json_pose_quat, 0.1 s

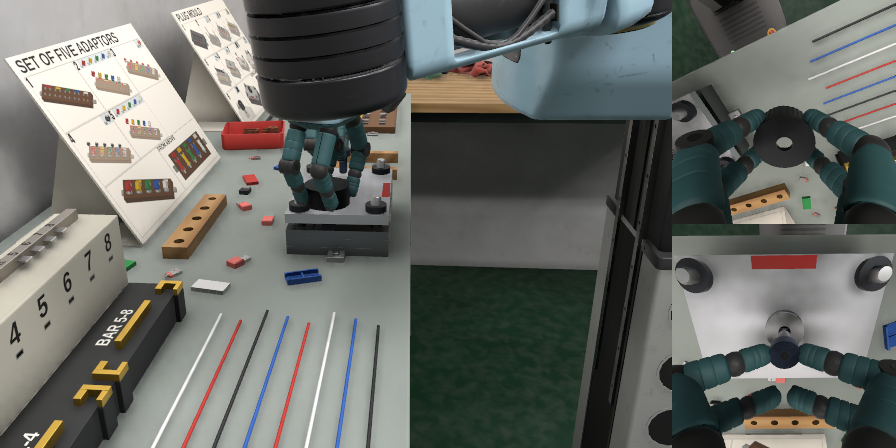R 342 -100 101, -1 0 -100, 1 100 0, 16, tips 19 -16 109, 19 17 109, -19 10 105, -19 -10 105. L 322 108 134, 1 1 -100, 40 92 1, 31, tips 19 24 130, 19 -23 130, -19 -24 130, -19 24 130. Base. Camera 239 819 392, 10 -92 -39, -100 -10 -2
{"right": {"position": [0.342, -0.100, 0.101], "rotation": [0.003, -0.004, -1.000, -0.001], "gripper": 0.016, "thumb": [0.019, -0.016, 0.109], "index": [0.019, 0.017, 0.109], "middle": [-0.019, 0.010, 0.105], "ring": [-0.019, -0.010, 0.105]}, "left": {"position": [0.322, 0.108, 0.134], "rotation": [0.002, 0.204, 0.979, 0.004], "gripper": 0.031, "thumb": [0.019, 0.024, 0.130], "index": [0.019, -0.023, 0.130], "middle": [-0.019, -0.024, 0.130], "ring": [-0.019, 0.024, 0.130]}, "base": [0.000, 0.000, 0.000]}

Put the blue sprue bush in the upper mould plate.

{"right": {"rotation": [0.003, -0.003, -1.000, -0.002], "gripper": 0.001, "thumb": [0.019, -0.012, 0.107], "index": [0.019, 0.009, 0.104]}, "left": {"position": [0.322, 0.108, 0.135], "gripper": 0.016, "thumb": [0.017, 0.001, 0.122], "index": [0.023, 0.015, 0.109], "middle": [-0.015, 0.015, 0.108], "ring": [-0.015, -0.015, 0.109]}}
